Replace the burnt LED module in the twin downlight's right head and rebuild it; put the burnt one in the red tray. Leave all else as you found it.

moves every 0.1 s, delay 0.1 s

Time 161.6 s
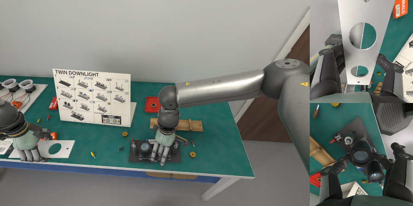C548 R513657324500600500455500411050t500465645i523577645m500533646r477578645e580556318 L393639313500600500500500600047t500537644i523472646m500472646r477471646e358546252 E500548

Rt500499500m500501500
hold
R502500498500496500500t500499500
R501499498500478500500t500499500m500500499e497494501
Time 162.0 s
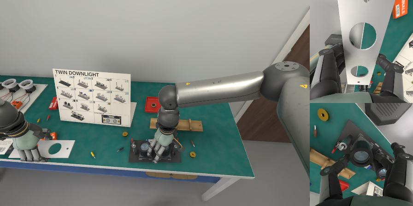C548 R513657324500600500426500432053t500464645i523577645m500535647r477578645e580558318 L393639313500600500500500600047t500537644i523472646m500472646r477471646e359546252 E500548

R501499499500459500500t500496500i500503499m500503500r500503499
R501499500500450501500t500493500i500510495m500506500r500510495
R501500499500449500500t500494500i500514493m500505500r500515491e495488501
R501499499501449500500t500497500i500514492r500516490 Le501501503
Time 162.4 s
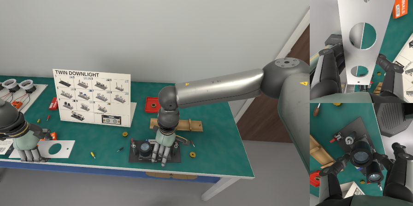C548 R513658324500600499468499405060t500460645i523581643m500538646r477581644e580555318 L393639313500600500500500600047t500537644i523472646m500472646r477471646e359546252 E500548

R500499499500449500500i500512492m500501500r500513491
R500498499500449500500t500501500i500511492r500510493
R502500499500449500500i500508494r500506495
R501499499500449501500i500505496
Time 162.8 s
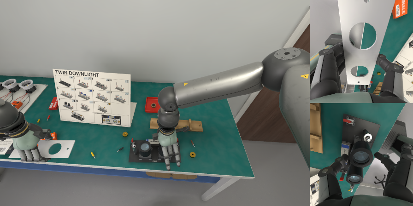C548 R513658324501600500542500409066t500457645i523597633m500541646r477599633e577549319 L393639313500600500500500600047t500537644i523472646m500472646r477471646e359547252 E500548

R501499499500453500500t500501500i500502498m500498500r500502498
R501499499500469500500t500505500m500495500
hold
Rt500505500m500495500
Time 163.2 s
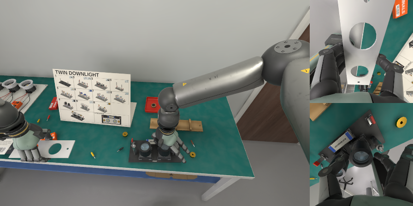C548 R513658324500600500586500449064t500458645i523602630m500540646r477602630e575545319 L393639313500600500500500600047t500537644i523472646m500472646r477471646e358547252 E500548

R501499499501500500500t500505500m500495500
Rt500505500m500495500
R501499499500504500500t500505500m500500501
R501499499500522500500t500503499i500502498m500494499r500499501e500503500
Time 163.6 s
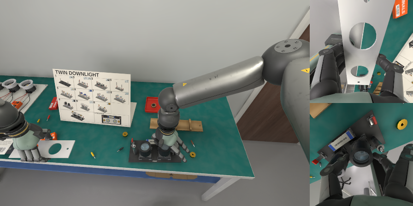C548 R513658324500600500589500453053t500463645i523600631m500534647r477602629e575545319 L393639313500600500500500600047t500537644i523472646m500472646r477471646e358547252 E500548

R502500499500540500500t500507498i500499501m500487497r500495504
R502500499500549501500t500511498i500496504m500481496r500494505
R501499499500551501500t500511498i500493505m500483497r500494505
R501499499500552500500t500512498i500493505r500494505e503511500
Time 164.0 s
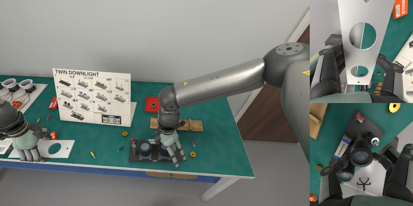C548 R514657324500600500556500417051t500464645i523598633m500533646r477599632e577547319 L393639313500600500500500600047t500537644i523472646m500472646r477471646e359547252 E500548

R501500499500553500500i500493505m500483496r500493505
R501500499500551500500i500493504r500493505
R501500499500552500500i500493504r500493504
R502499499500552500500i500494503r500493504e503511499
